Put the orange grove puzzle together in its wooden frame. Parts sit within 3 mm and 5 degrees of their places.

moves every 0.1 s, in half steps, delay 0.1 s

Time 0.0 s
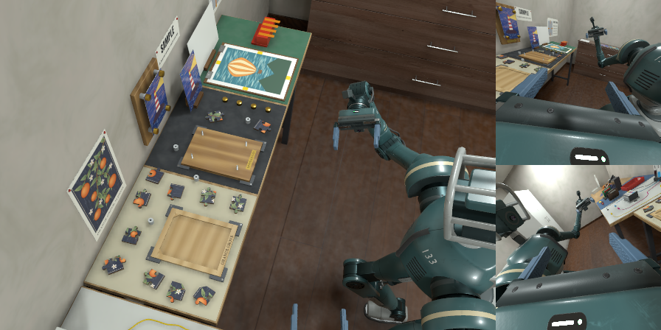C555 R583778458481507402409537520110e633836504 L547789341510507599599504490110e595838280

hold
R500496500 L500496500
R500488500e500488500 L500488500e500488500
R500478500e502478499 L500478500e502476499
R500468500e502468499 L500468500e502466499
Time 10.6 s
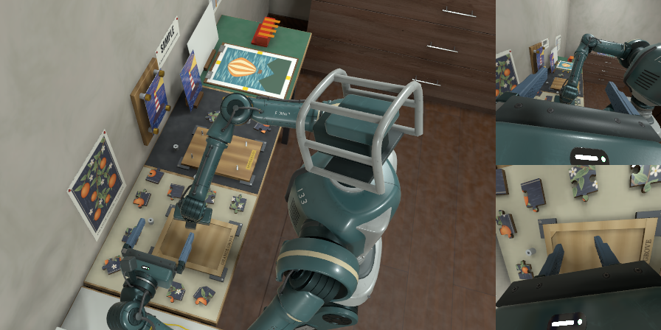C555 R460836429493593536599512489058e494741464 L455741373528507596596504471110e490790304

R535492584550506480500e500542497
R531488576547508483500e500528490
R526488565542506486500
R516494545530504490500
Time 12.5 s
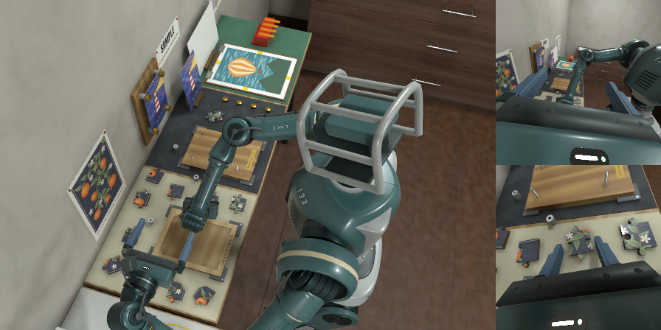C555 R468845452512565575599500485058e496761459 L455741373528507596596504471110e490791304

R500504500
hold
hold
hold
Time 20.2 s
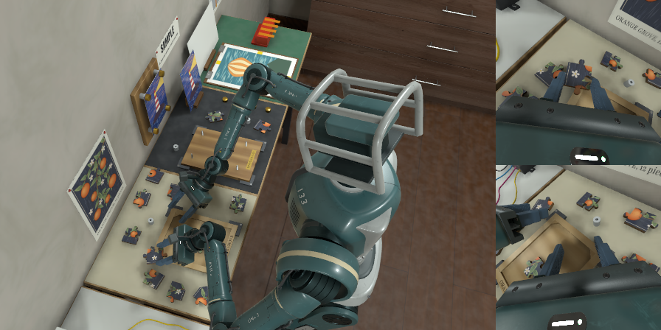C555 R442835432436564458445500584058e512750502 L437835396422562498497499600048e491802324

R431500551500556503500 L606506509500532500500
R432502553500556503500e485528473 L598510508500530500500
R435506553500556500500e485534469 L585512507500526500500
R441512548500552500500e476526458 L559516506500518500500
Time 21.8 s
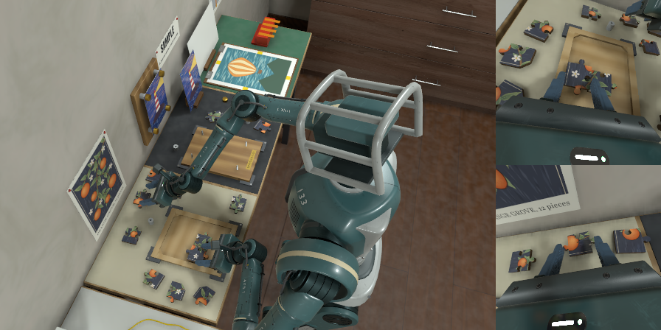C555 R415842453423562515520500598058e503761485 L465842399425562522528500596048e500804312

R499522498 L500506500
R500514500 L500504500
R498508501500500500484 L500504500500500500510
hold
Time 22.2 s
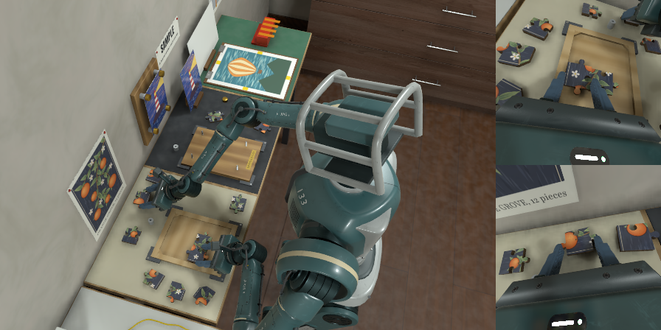C555 R414846453423562516520500598058e503765482 L465843399425562522528500596048e501804312

hold
hold
hold
R500494500500500500492 L499496498
R503486498500498500500 L498490497500502500500
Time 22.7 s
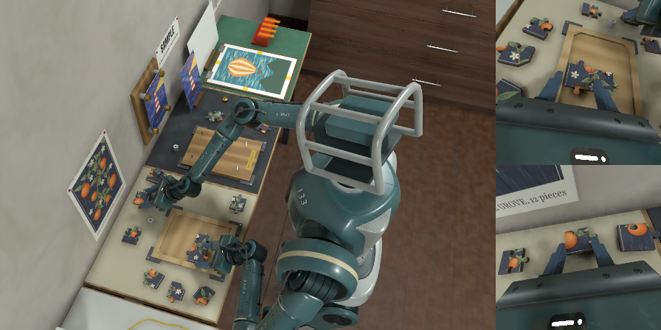C555 R414846452423562516520500598048e503766482 L465843399425562522528500596058e501804312

R517474493500486500500 L488484494500516500500
R534464485500474500500 L476482488500532500500
R548466477500462500500 L465486483500544500500
R557476470500454500500 L461492481499552498500
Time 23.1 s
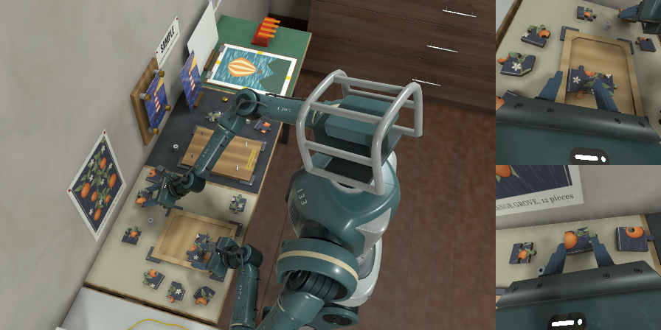C555 R418841451422562508510500600048e504760488 L462840397428562531540500592058e498799305

R563484468500450500500 L459494478499556498500
R565488467500450500500 L461496477499554498500
R565492467500450500500 L463496477500554500500
R565496470498450501500 L463496477500554500500
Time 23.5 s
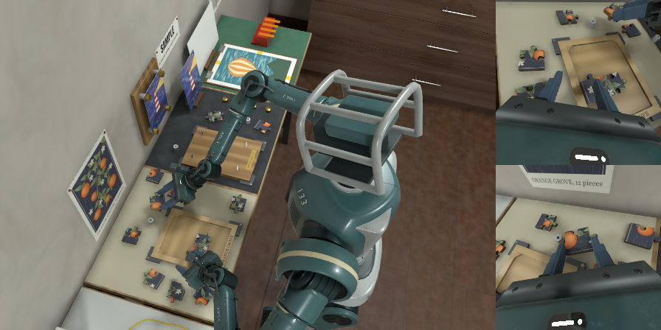C555 R432837444424562480474500596048e511755500 L454839392447563556573500569058e493780291

R555498474498456501500 L470496483502544499500
R548500477500464500500 L476496488502534499500
R543500478500468500500 L480498490500528500500
R542500479500468500500 L478498491500526500500
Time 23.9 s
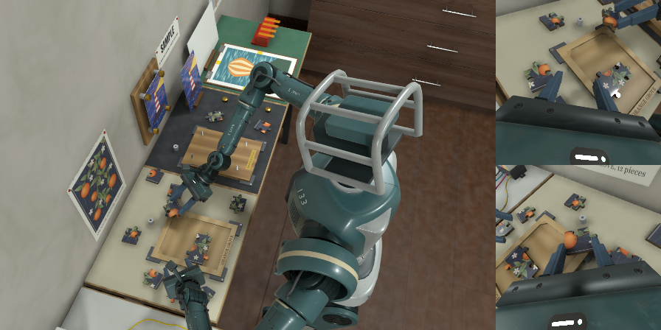C555 R445836438435562456443500582048e517754508 L447838388469563571591499541058e486764289

R543500481500466500500 L479500488500528500500
R543502481500466500500 L478500487498528501500
R551504475500462500500e509504506 L471502481497536500500e457448559
R560506470500454500500 L465502476497548500500e459466562
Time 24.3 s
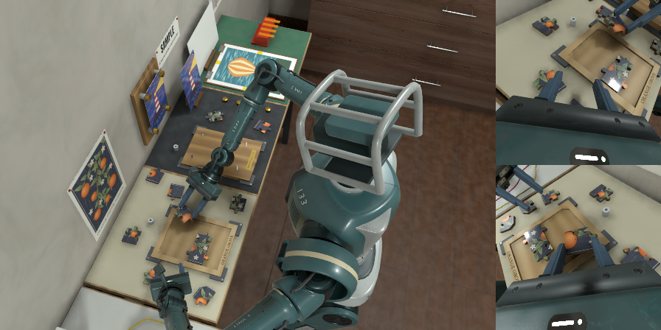C555 R454836433448562441424500565048e521755511 L442837386483562577598500521058e475748299

R561512472500454500500e509510506 L464502475497554500500e466494562
R554516475499458498500e504516499 L465502476499556498500e474520552
R540516480499468498500e502518496 L465504476499552498500e480544547
R526518488500482500500e500518497 L466506478499546498500e486554552
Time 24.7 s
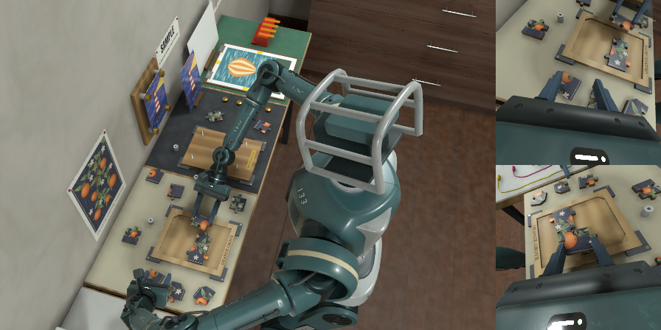C555 R466838428468562428409500540048e523757512 L435837381509563577599501488058e467746312

R512512493500492500500e500510497 L475506483500534500500e489550543
Re499504498 L486506491500522500500e498534531
R500500500 L492504493
L497500500500502500500
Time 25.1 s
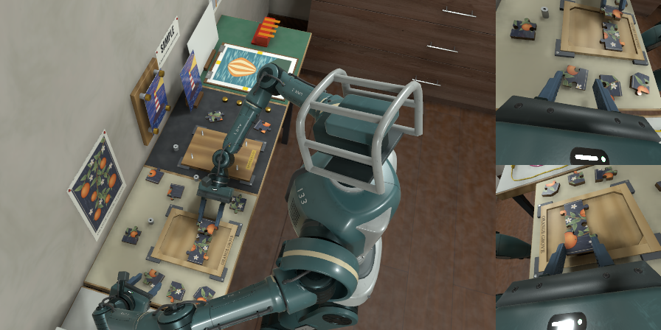C555 R471841426478561424404500528048e523760511 L428839377534563569590500456058e465756321

hold
hold
R500506500500498500500
R500510500 L500502500
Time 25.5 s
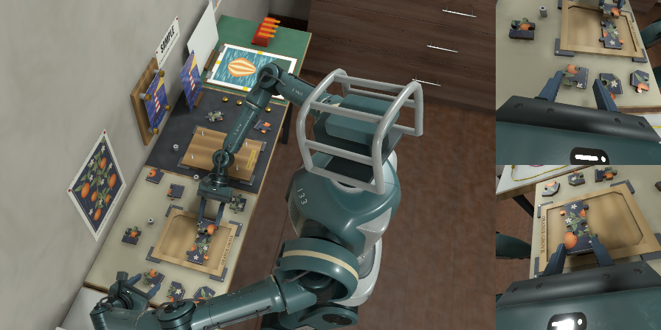C555 R471841426478562424404500528048e523760511 L428839377535563569589500455058e465757322

R500510500 L500512507500502500500
R500508500 L502522513e504526509
R498508501 L501522512e505528506
R498510501 L500518503e504522505
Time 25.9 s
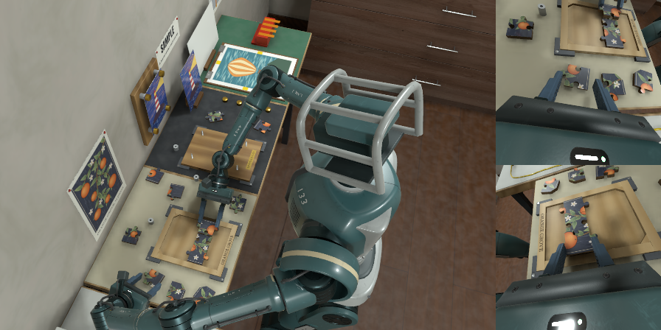C555 R471843426479562424404500527048e523761511 L428842379536563569589500454058e465760323

R500510500 L500512500e504514502
R502508499500500500510 L500506500500500500484e505512496
L500502500e503504498
hold
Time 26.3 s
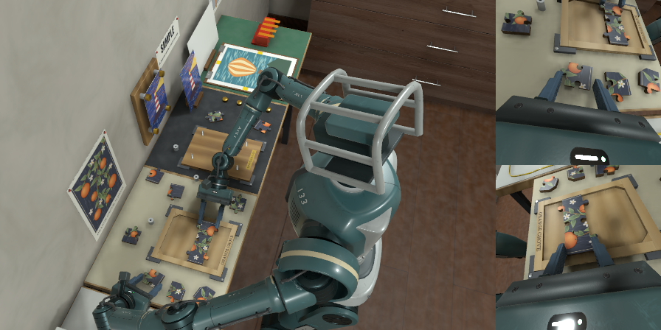C555 R471845426479561424404500528050e523763510 L428844379535563569589500454056e466764324

R498500501 L500500500
hold
R500492500 L500494500500500500492
R501484504 L501488502500498500500
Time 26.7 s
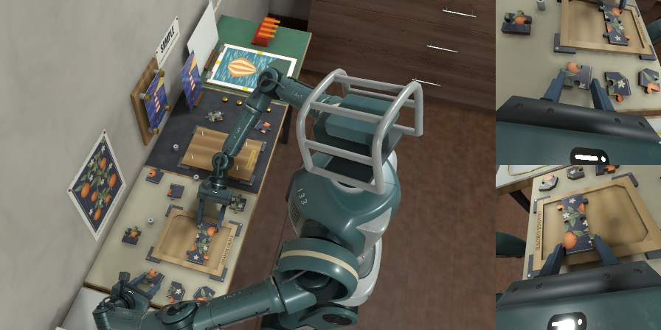C555 R471845426478562424404500528058e523763510 L428844379535563569589500454048e466764324

R501474529500508500500 L509478513498486501500e509476451
R503468558500514500500 L519472529500472503500e515462429
R505472584500520500500 L525472541501458502500e517454433
R505480601500526500500 L531480549502450499500e522466439
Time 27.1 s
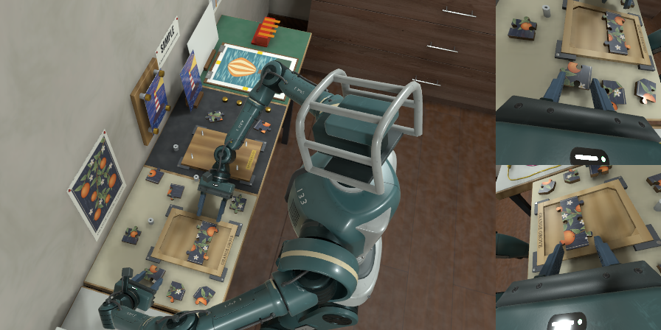C555 R471841430475562425405500531058e527758515 L430841381530564571592500461048e467758315

R505486611500528500500 L535486554502446499500e522476449
R504490609500526500500 L534488552501448502500e513480471
R504492609500528500500 L534492549501448502500
R504494614500530500500 L534494552501446502500
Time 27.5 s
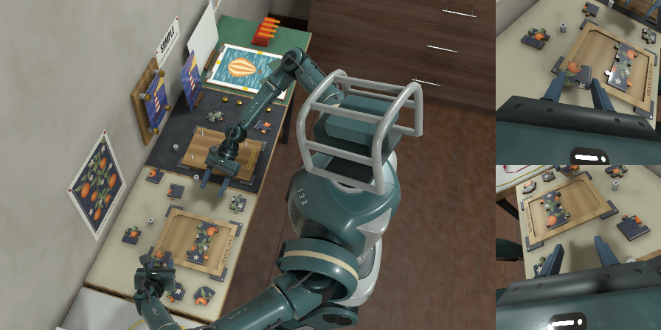C555 R472837453462562431413500549058e544755524 L436837392501563577600500498048e471752305

R506496612500528500500 L532496551500446500500
R503498612502528499500 L531498549500448500500
R503500615502528499500 L532500546500448500500e494550529
R504500614500528500500 L532500546500448500500
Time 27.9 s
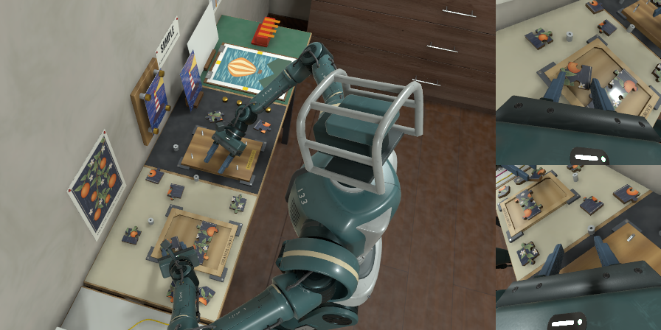C555 R473835481446562443428500569058e559753529 L445836404467564570591500542048e471756306

R506500612500528500500 L530502547501448502500
R504502614500528500500 L530504547500448503500
R503504612500528500500e518496501 L530504545498448501500
R506506612502528499500 L530506545500448500500
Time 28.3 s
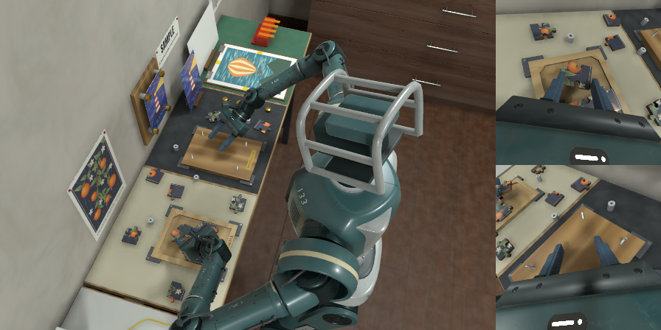C555 R474835507435562456444500583058e569753530 L452836415443564552567500574048e469769320

R504506614502528499500 L527510540501452502500
R506510612500528500500 L525512534500458503500
R504512604500526500500 L519512526498470501500
R504516589500524500500 L512512516500482500500
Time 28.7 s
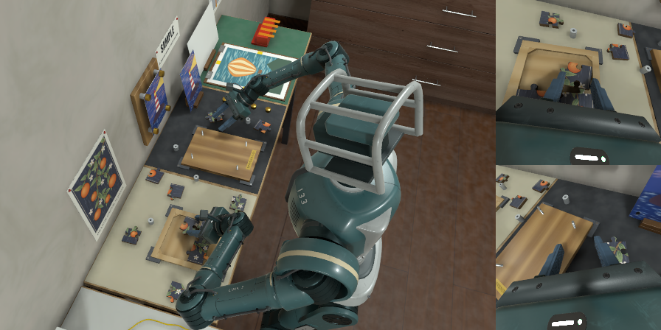C555 R476837532428563471463500593058e571754530 L459838424428563528536500593048e471783341

R502516560500516500500 L504510505
R502516536502510499500 L500504500
R500510517 L500500500500500500500
hold
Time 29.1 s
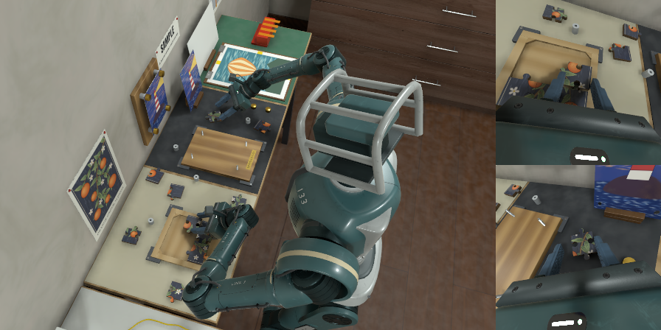C555 R476840547425563481476500597058e568757529 L460840426426563522528500596048e474786347

hold
hold
hold
R500500500 L500504500
R500502500 L500506500500498500500
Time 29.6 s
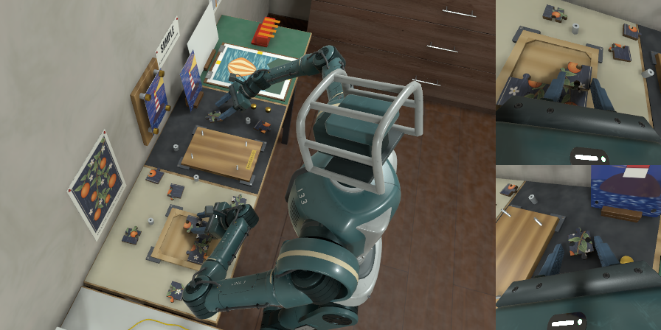C555 R476841547425563482476500597058e568757529 L461840426426563522528500596048e474786347

R496512501500498500500 L501508502
R494522502 L501508502
R494522502500498500500 L500508500
R498516501 L500508500
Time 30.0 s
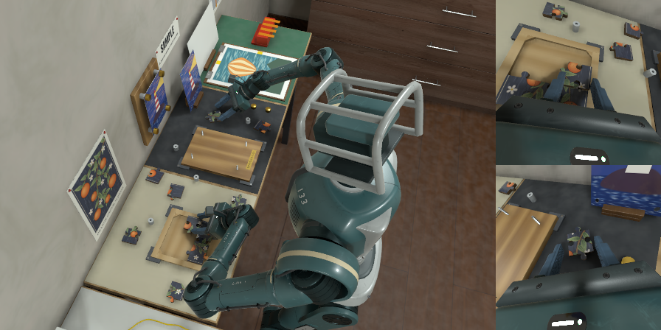C555 R476843547425563481475500597058e566759528 L461842426426563521527500596048e474787347

R500510500 L500508500
R500508500500500500484 L500508500500500500510
R500504500
hold
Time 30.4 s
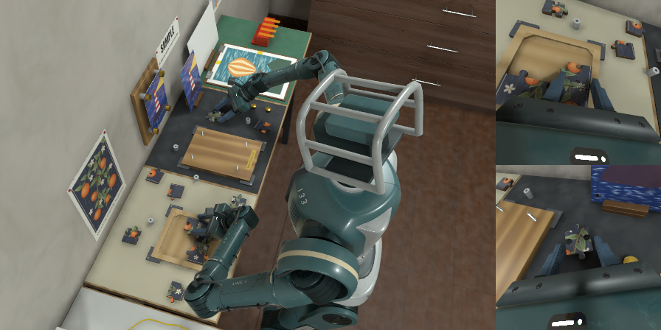C555 R475846547425563480475500597054e565762528 L461844426426563521527500596051e475788347

hold
R500498500
R500494500500500500492 L499494498
R500486497 L498486494
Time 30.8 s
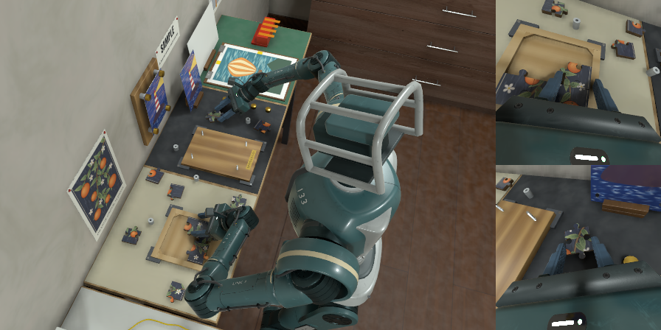C555 R475846547425563480475500597048e565762528 L461844426426564521527500596058e475788347

R497464480500502500500 L491478472500506500500
R495446459500506500500 L486474443500514500500
R492444432500508500500 L478478417500520500500e477448395
R488454410500510500500 L473484403500524500500
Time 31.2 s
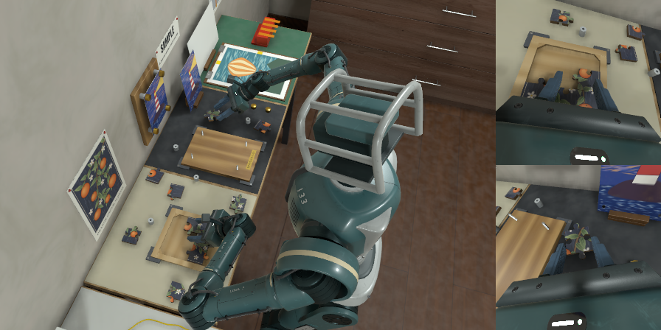C555 R475839543425563482477500597048e570756529 L459839419427564525532500595058e472784339

R486464396498512501500 L470486395499524498500
R485472392498512501500 L473488396499524498500
R485478389498512501500e470470503 L473490396500526500500
R486482393500512500500e466484501 L472490399500524500500
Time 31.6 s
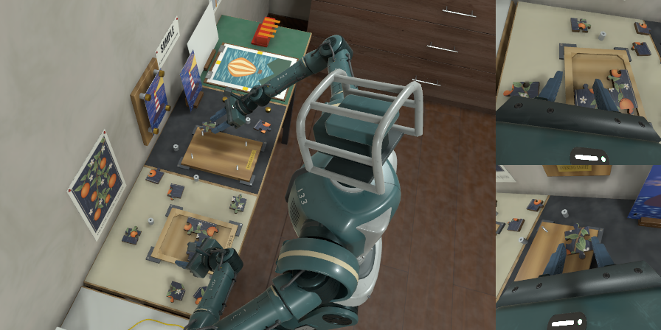C555 R471830518423563490487500599048e572748530 L452836394434564540551500586058e473770310

R486488393499512498500e463508497 L473490403499522498500
R487492395499510498500e454520494 L478490417499520498500
R488494392500512500500 L483488440500514500500
R485494392500512500500 L491488464500508500500
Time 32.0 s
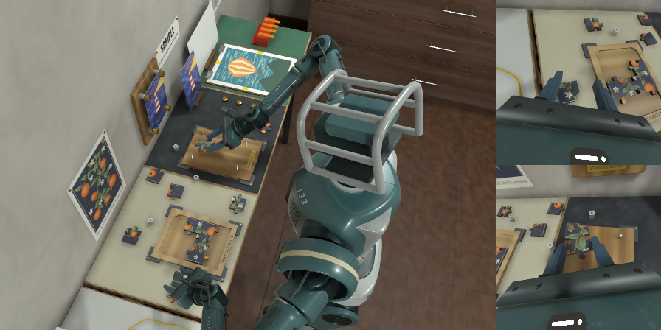C555 R468827494423563496496500600048e564748530 L447833374441564549564500577058e486757287

R484498395500512500500 L495494484
R486500393500512500500 L496498495500502500500
R486502393500514500500
R484502395500514500500e393534442
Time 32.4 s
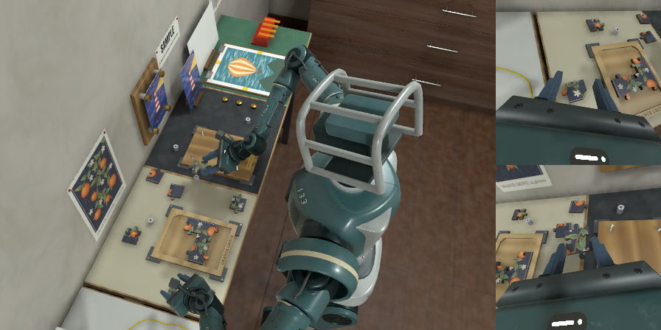C555 R465827470423563504505500600048e545754525 L446832371443564551567500575058e490754283

R484506395500512500500 L501500502
R484508395500512500500
R486512396500512500500
R484516395500512500500
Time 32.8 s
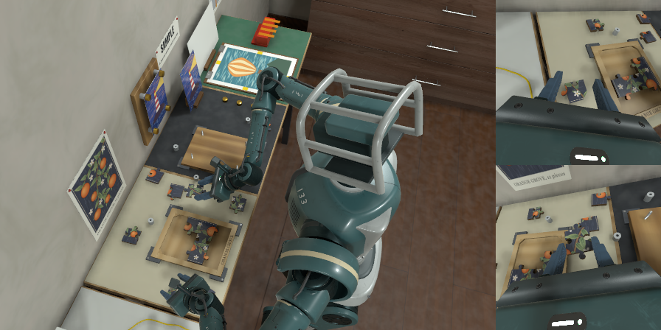C555 R462828449423563511514500599048e523763510 L446832371443564551567500575058e490754283

R484520395500512500500
R486526396500512500500
R488534407500510500500
R490538423500508500500e478536409
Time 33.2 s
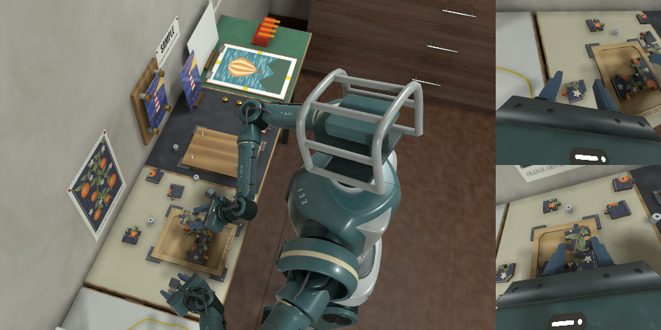C555 R458834423425563519525500597048e509774487 L446832371443564551567500575058e490754283

R494536452
R498530477500502500500
R500516493
R500506500
